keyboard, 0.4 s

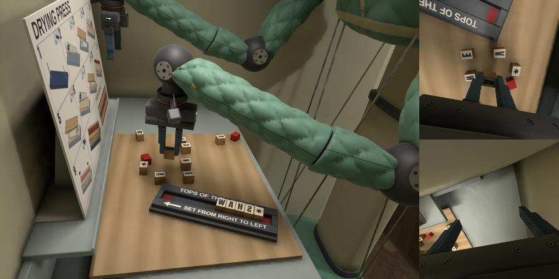R -277 272 959, 0 100 0, -9 0 100, 110. L -54 400 611, 0 100 0, -100 0 8, 25. Camera 487, 6 51 86, 99 -11 0

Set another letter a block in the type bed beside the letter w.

L> d29 r10 s37 e28 x24
